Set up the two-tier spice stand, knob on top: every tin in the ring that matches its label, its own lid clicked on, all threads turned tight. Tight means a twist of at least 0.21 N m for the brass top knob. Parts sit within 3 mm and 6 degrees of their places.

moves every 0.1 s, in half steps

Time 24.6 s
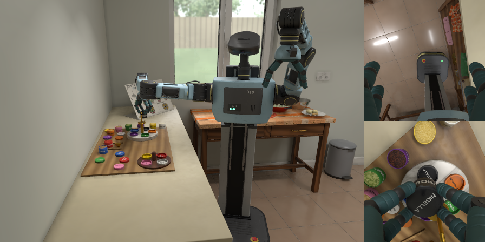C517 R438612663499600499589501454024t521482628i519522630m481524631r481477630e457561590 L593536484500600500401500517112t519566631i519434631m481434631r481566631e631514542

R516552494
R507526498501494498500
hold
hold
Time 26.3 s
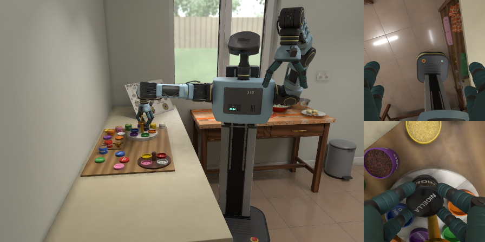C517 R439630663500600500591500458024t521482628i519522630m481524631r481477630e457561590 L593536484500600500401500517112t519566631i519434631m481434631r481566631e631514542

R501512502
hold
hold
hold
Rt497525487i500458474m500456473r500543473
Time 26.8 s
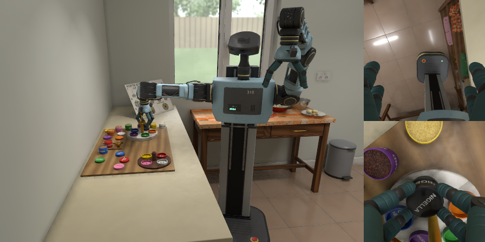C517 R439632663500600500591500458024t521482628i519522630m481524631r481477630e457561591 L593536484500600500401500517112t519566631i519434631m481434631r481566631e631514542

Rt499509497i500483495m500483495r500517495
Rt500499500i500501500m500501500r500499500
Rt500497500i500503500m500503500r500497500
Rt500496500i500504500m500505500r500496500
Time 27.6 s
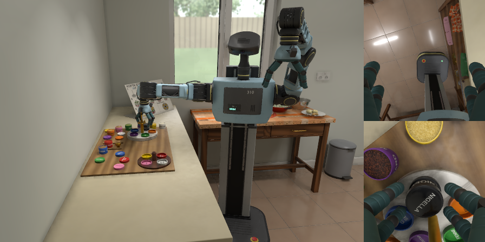C517 R439632663500600500591500458052t519466631i519534630m481535631r481465631e457561591 L593536484500600500401500517112t519566631i519434631m481434631r481566631e631514542

hold
R502496501r500501500
R502480501
R502456501
R502420501
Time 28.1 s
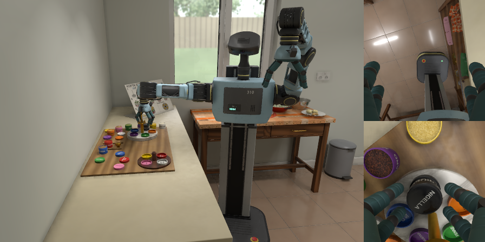C517 R439629663500600500591500458052t519466631i519534630m481534631r481466631e457561590 L593536484500600500401500517112t519566631i519434631m481434631r481566631e631514542

R502390501e502498492
R499370489500506500500e503498490
R491362473500514500500e506496481
R477364437498528499500e511488462
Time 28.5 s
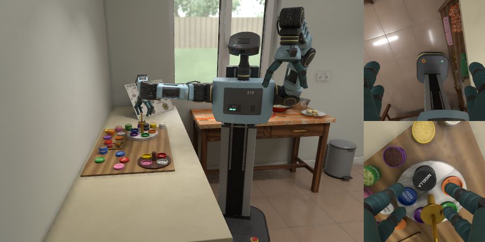C517 R439610661500600501590501456052t519466631i519534630m481534631r481466631e458560588 L593536484500600500401500517112t519566631i519434631m481434631r481566631e631515542

R464376402498542499500e524462440
R452408372498556499500e544434413
R442440354498566499500e552442407
R439466345498570499500e558456408
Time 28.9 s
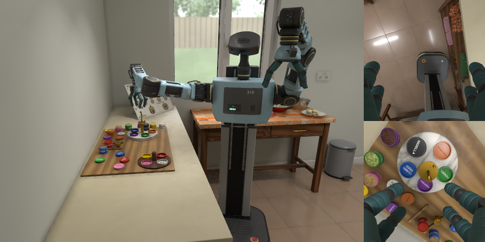C517 R431594643500600501574500433052t519466631i519534630m481534631r481466631e463553575 L593536484500600500401500517112t519566631i519434631m481434631r481566631e631514542

R437482342500572500500e557470417
R438492340499572502500
R438498339498572501500
R438500339498572501500
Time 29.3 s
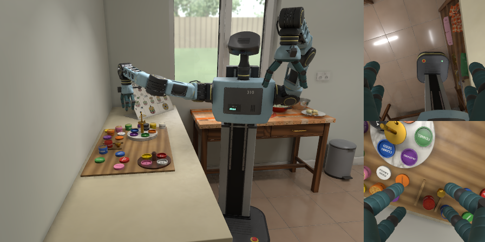C517 R420592618500600501542501409052t519466631i519534630m481534631r481466631e472550562 L593536484500600500401500517112t519566631i519434631m481434631r481566631e631514542

R438502339498572501500e532504461
R436510338498572501500e529496471
R436524338498572501500
R437554336498572501500
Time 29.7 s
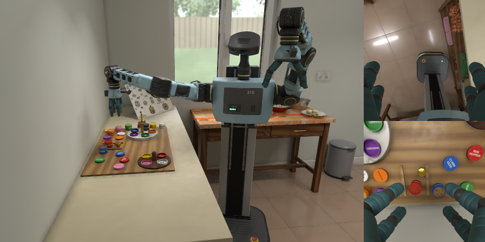C517 R410593591500600501503501400052t519466631i519534630m481534631r481466631e477551557 L593536483500600500401500517112t519566631i519434631m481434631r481566631e631514542

R438584339498572501500
R441610344498570501500
R446622355497564503500
R456626385495552503500
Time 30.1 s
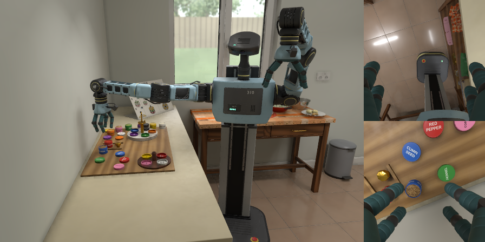C517 R399609566501600502464502407052t519466631i519534630m481534631r481466631e475559557 L593536483500600500401500517112t519566631i519434631m481434631r481566631e631514542

R469622418495538503500
R484604454
R493580479
R500548494498504501500
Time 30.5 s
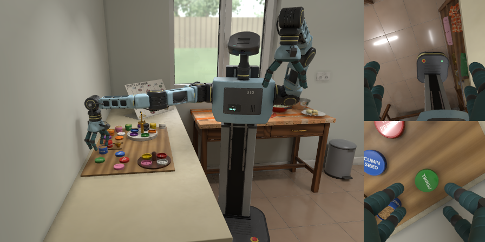C517 R395626555501600501450501414052t519466631i519534630m481534631r481466631e471568560 L593536484500600500401500517112t519566631i519434631m481434631r481566631e631514542

hold
hold
hold
hold
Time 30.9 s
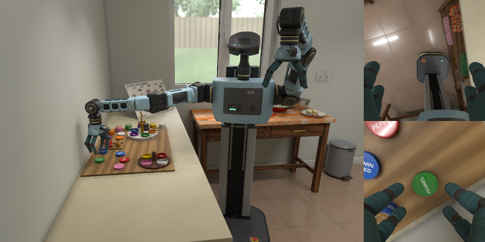C517 R395629555500600500449501414052t519466631i519534630m481534631r481466631e471569560 L593536484500600500401500517112t519566631i519434631m481434631r481566631e631514542

R502512501
R502528501499500502500
R502550501
R502564501
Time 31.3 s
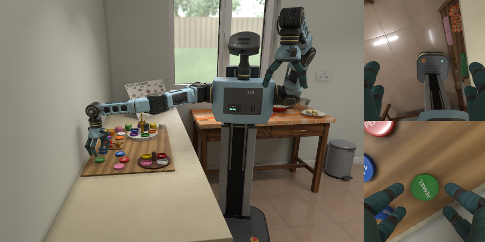C517 R395635555500600500449500414052t519466631i519534630m481534631r481466631e471571560 L593536484500600500401500517112t519566631i519434631m481434631r481566631e631514542

R502564501
R502552501
R502532501
hold
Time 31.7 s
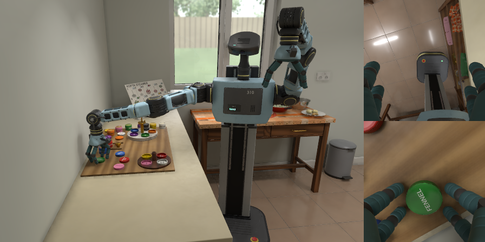C517 R395643555500600500449500414052t519466631i519534630m481534631r481466631e470576562 L593536484500600500401500517112t519566631i519434631m481434631r481566631e631514542

hold
R503500503
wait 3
Rt500506500i500494500m500494500r500506500
Rt500512500i500488500m500488500r500512500
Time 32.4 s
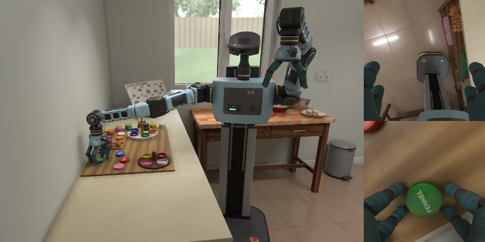C517 R395644555500600500449500414050t519467631i519533631m481534631r481467631e470576562 L593536484500600500401500517112t519566631i519434631m481434631r481566631e631514542

Rr500512500
Rt500512500i500489500m500488500r500512500
Rt500506498i500491498m500490497r500510497
Rt500521491i500467486m500466485r500532485
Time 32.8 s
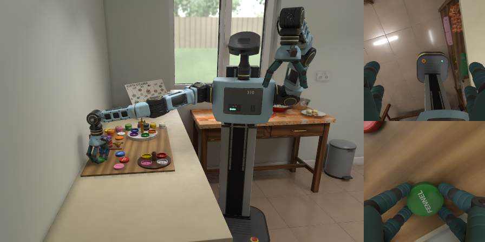C517 R395643555500600500449500414033t519476631i519525631m481526632r481475632e470576562 L593536484500600500401500517112t519566631i519434631m481434631r481566631e631514542

Rt500534480i500451466m500450465r500549466
Rt499537477i500447458m500447458r500551459
R503496503t499535479r500550460
R503480503r500550461
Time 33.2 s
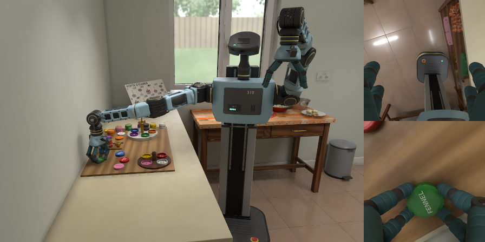C517 R395644555500600500449500414028t520480629i519524631m481524631r481478630e470576562 L593536483500600500401500517112t519566631i519434631m481434631r481566631e631514542

R504458507t498533480i500448459m500448459
R507422525500502500500t498533481
R511396549500504500500
R516394588500508500500
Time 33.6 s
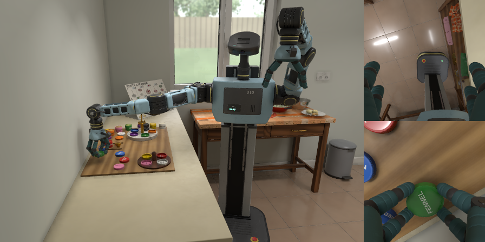C517 R395634558500600500448500414027t521481629i519523630m481524631r481478630e472571559 L593536483500600500401500517112t519566631i519434631m481434631r481566631e631514542

R521410623500512500500
R524442648500516500500
R526470662501516498500
R526488668501518498500
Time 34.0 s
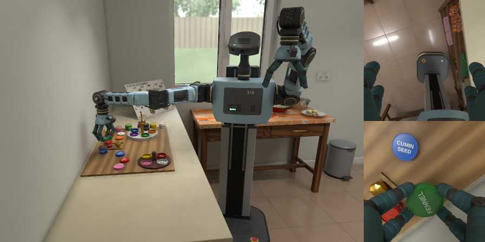C517 R398623579499600499442499419027t521481629i519523630m481524631r481478630e472565559 L593536484500600500401500517112t519566631i519434631m481434631r481566631e631514542

R527496672501516498500e473504536
R527498672502516499500
R529498673502516501500
R527498672502518501500
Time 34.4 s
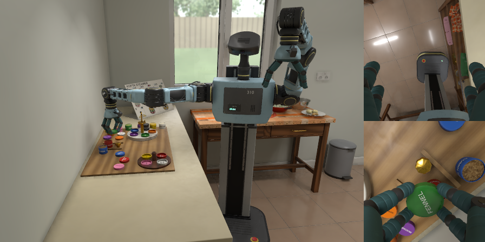C517 R402622606500600499435499424027t521481629i519523630m481524631r481478630e467565566 L593536484500600500401500517112t519566631i519434631m481434631r481566631e631514542

R527498672502518501500
R528498670502518501500
R528498668502516501500
R526498662500516500500
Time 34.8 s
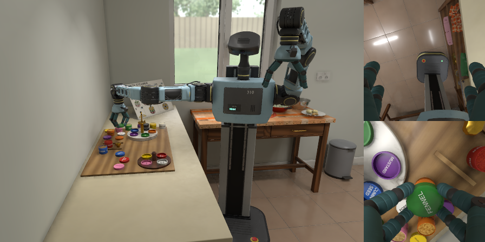C517 R406622634499600500428499431027t521481629i519523630m481524631r481478630e460564580 L593536484500600500401500517112t519566631i519434631m481434631r481566631e631514542

R524500648500514500500t497532482i501449459m501448458r501550460
R521500616500512500500
R515498584502508501500
R509498546
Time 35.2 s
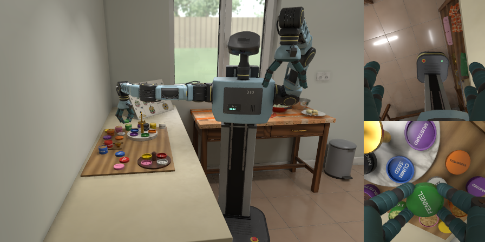C517 R410622654500600499423499436027t520480629i519523630m481524631r481478630e456565594 L593536484500600500401500517112t519566631i519434631m481434631r481566631e631514542

R506498523
hold
hold
Ri501449459m501448458r501550460
Rt498532483i501449459m501448458r501550461
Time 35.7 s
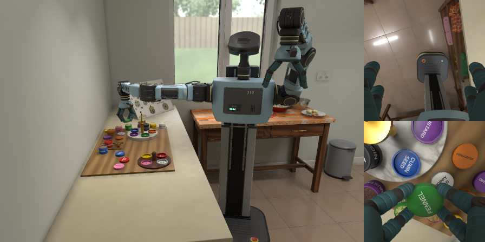C517 R410622657500600500423500437027t520480629i519523630m481524631r481478630e456565596 L593536484500600500401500517112t519566631i519434631m481434631r481566631e631514542

Ri501449459m501448458r501550461 B496499500
Ri501449459m501448458r501550461 B484495500
Ri501449459m501448458r501550461 B469491500
Ri501449459m501448458r501550461 B459488500
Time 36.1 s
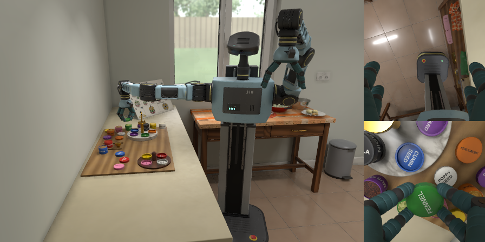C517 R409622662500600501423500437027t520480629i519523630m481524631r481478630e455565603 L593537488500600501401500517112t519566631i519434631m481434631r481566631e630514549

Ri501449459m501448458r501550460 B458488499
Ri501449459m501448458r501550460 B466490499
Ri501449459m501448458r501550460 B481495500
Ri501449459m501448458r502550461
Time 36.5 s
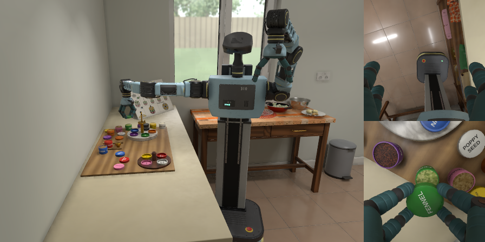C517 R407623681500600499422499437027t520480629i519523630m481524631r481478630e454565618 L590535508500600499401501517112t519566631i519434631m481434631r481566631e628514564

Ri501449459m501448458r502550461
Ri502449459m502448458r502550460
Ri502449459m502448458r502550460
Ri502449459m502448458r502550461
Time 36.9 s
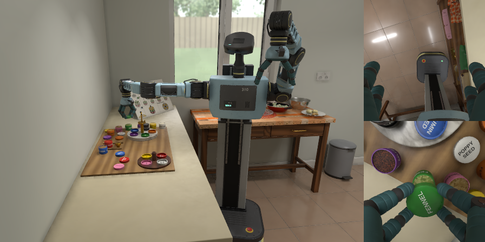C517 R408622678500600500422500437027t520480629i519523630m481524631r481478630e454565617 L591537504500600500401500517112t519566631i519434631m481434631r481566631e629514563

Ri502449459m502448458r502550461
Ri502449459m502448458r502550461
Ri502449459m502448458r502550461
Ri502449459m502448458r502550461
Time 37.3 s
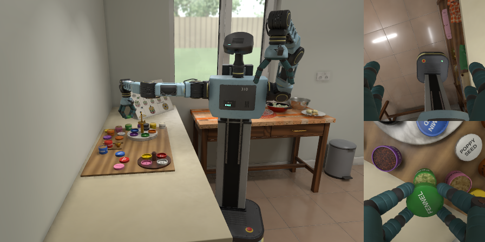C517 R408622679500600500422500437027t520480629i519523630m481524631r481478630e454565618 L591536505500600500401500517112t519566631i519434631m481434631r481566631e628514563

Rt497531484i502449459m502448458r502550461
Ri502449459m502448458r502550461
Ri502449459m502448458r502550461
Ri502449458m502448457r502550460
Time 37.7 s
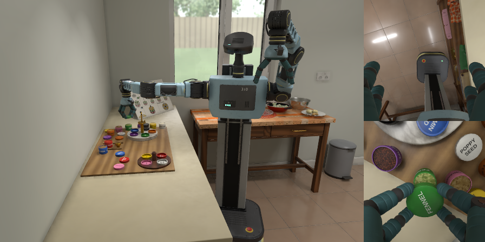C517 R408622679500600500422500437027t520480629i519523630m481524631r481478630e454565618 L591536505500600500401500517112t519566631i519434631m481434631r481566631e629514563

R502500501i502449458m502448457r502550460
R502510501i502449458m502448457r502550460
R504524501i502449458m502448457r502550460
R504542499i502449458m502448457r502550460
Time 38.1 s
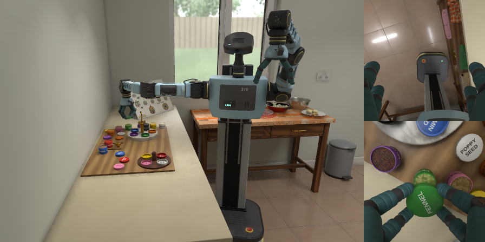C517 R408624679500600500422500437027t520480629i519523630m481524631r481478630e454565618 L591536505500600500401500517112t519566631i519434631m481434631r481566631e629514563

R504552499i502449458m502448457r502550460
R502550499i502449458m502448457r502550460
R502542501i502449458m502448457r502550460
R502530501i502449458m502448457r502550460
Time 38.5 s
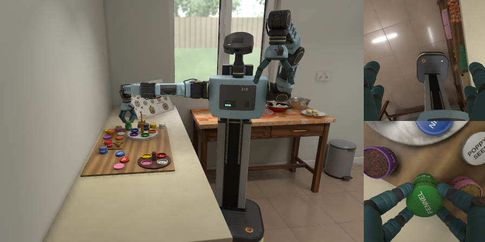C517 R408632678500600500422500437027t520480629i519523630m481524631r481478630e454566618 L591536505500600500401500517112t519566631i519434631m481434631r481566631e629514563

R502522501i502449458m502448457r502550460
R502518501i502449458m502448457r502550460
R502518501i502449458m502448457r502550460
R501520502i502449458m502448457r502550460
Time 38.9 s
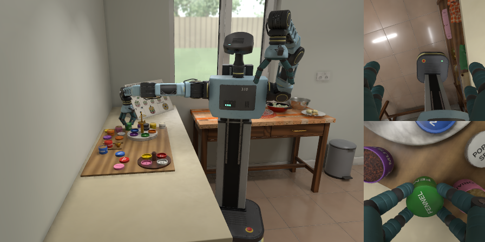C517 R408636678500600500423500437027t520480629i519523630m481524631r481478630e453566619 L591536505500600500401500517112t519566631i519434631m481434631r481566631e629514563

R501524502i502449458m502448457r502550460
R499526502i502449458m502448457r502550460
R499528502i502450458m502448457r502550460
R499528504t498534479i500450461m500448460
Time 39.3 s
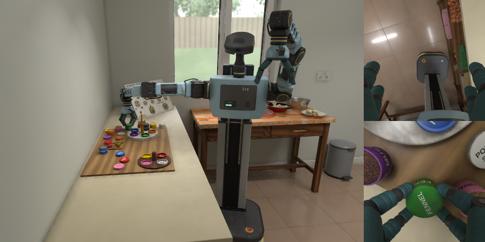C517 R408638678499600501423500437027t520480629i519522630m481524630r481477630e453567620 L592536505500600500401500517112t519566631i519434631m481434631r481566631e628514563

hold
R499526504
hold
hold
R499510502
